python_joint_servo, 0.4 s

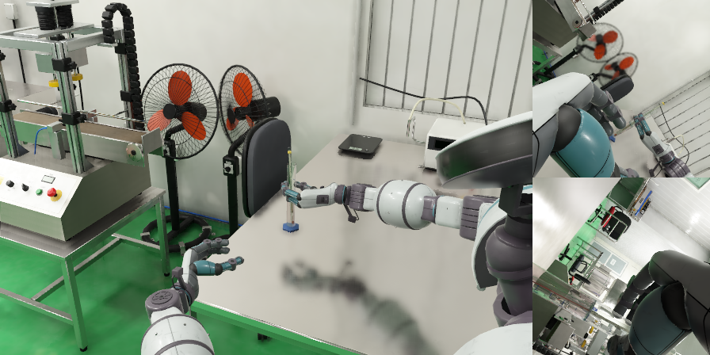R joints 50 65 -25 52 3 36 -26, 807 -855 165, 87 -49 1, 49 87 -1, 25, tips 20 32 153, 29 78 154, 5 78 154. L joints 83 -1 -66 49 146 -42 -9, 777 -372 190, -56 -83 0, -83 56 0, 60, tips 21 -18 153, 30 -98 155, 5 -98 154. Torso joints 441. Camera 168 636 957, 40 -81 -42, -90 -44 -1
right.servo_j([0.869, 1.131, -0.440, 0.913, 0.044, 0.622, -0.450])
right.gripper.move(0.025)
right.move_thumb(0.020, 0.032, 0.153)
right.move_index(0.029, 0.078, 0.154)
right.move_middle(0.005, 0.078, 0.154)
left.servo_j([1.450, -0.026, -1.149, 0.853, 2.542, -0.734, -0.150])
left.gripper.move(0.060)
left.move_thumb(0.021, -0.018, 0.153)
left.move_index(0.030, -0.098, 0.155)
left.move_middle(0.005, -0.098, 0.154)
torso.move(0.441)

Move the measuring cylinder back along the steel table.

right.gripper.move(0.028)
right.move_thumb(0.020, 0.031, 0.153)
right.move_index(0.029, 0.079, 0.154)
right.move_middle(0.005, 0.079, 0.154)
left.move_thumb(0.022, -0.018, 0.153)
